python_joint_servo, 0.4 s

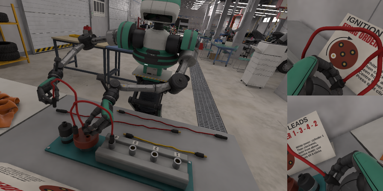R joints 16 78 -32 94 140 -14 2, 551 -360 136, 36 78 -51, 91 -42 -1, 12, tips 15 34 124, 25 61 125, 5 61 125, -10 43 56, -22 42 51. L joints 58 -1 -71 67 -14 -71 148, 655 -101 137, 69 -48 -54, -57 -82 -1, 12, tips 15 -34 123, 25 -61 125, 6 -61 124, -10 -43 56, -22 -42 51. Torso joints 285. Base. Camera 989 176 523, -86 -19 -48, -28 95 11
right.servo_j([0.287, 1.356, -0.556, 1.632, 2.444, -0.239, 0.031])
right.gripper.move(0.012)
right.move_thumb(0.015, 0.034, 0.124)
right.move_index(0.025, 0.061, 0.125)
right.move_middle(0.005, 0.061, 0.125)
right.move_ring(-0.010, 0.043, 0.056)
right.move_little(-0.022, 0.042, 0.051)
left.servo_j([1.019, -0.018, -1.230, 1.167, -0.240, -1.233, 2.579])
left.gripper.move(0.012)
left.move_thumb(0.015, -0.034, 0.123)
left.move_index(0.025, -0.061, 0.125)
left.move_middle(0.006, -0.061, 0.124)
left.move_ring(-0.010, -0.043, 0.056)
left.move_little(-0.022, -0.042, 0.051)
torso.move(0.285)
base.move(0.000, 0.000, 0.000)

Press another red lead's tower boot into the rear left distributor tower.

right.servo_j([0.289, 1.352, -0.556, 1.628, 2.442, -0.243, 0.030])
right.gripper.move(0.000)
right.move_thumb(0.018, 0.060, 0.113)
right.move_index(0.022, 0.048, 0.120)
right.move_middle(0.005, 0.049, 0.120)
right.move_ring(-0.010, 0.042, 0.056)
right.move_little(-0.021, 0.041, 0.052)
left.servo_j([1.050, -0.036, -1.273, 1.112, -0.211, -1.213, 2.614])
left.gripper.move(0.000)
left.move_thumb(0.021, -0.071, 0.104)
left.move_index(0.021, -0.041, 0.116)
left.move_middle(0.005, -0.044, 0.116)
left.move_ring(-0.010, -0.043, 0.055)
left.move_little(-0.021, -0.042, 0.051)
